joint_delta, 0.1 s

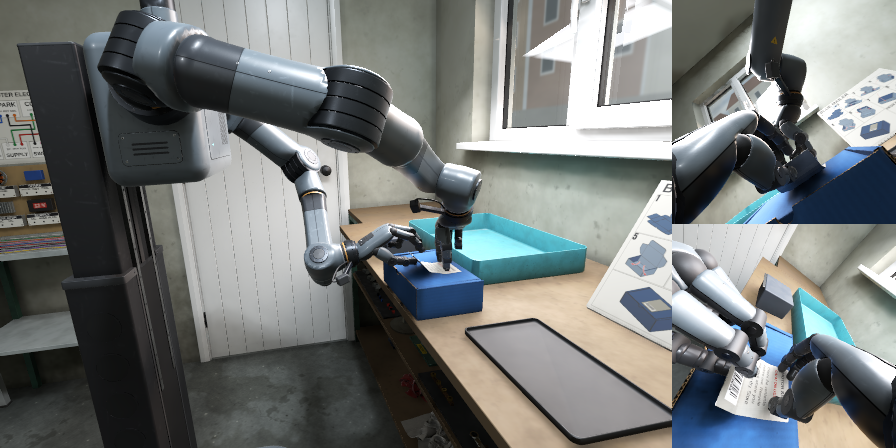R joints 67 35 -83 77 95 -36 -27, 612 5 890, 0 -1 -100, 30 96 -1, 37, tips 17 20 124, 26 75 125, 6 73 124, -13 40 66. L joints 48 25 -109 80 -48 -95 133, 535 -1 916, 89 0 -46, -46 0 -89, 16, tips 17 -30 124, 25 -62 124, 6 -62 124, -13 -40 67. Torso joints 753. Base. Camera 274 -785 1192, 10 97 -23, 99 -12 -6

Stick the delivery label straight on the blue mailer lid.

R498488497482503494494505t500500499i500503501m500508503r500500500 L500501501499501503502500t500500500i500500500m500500500r500500499 B500500500
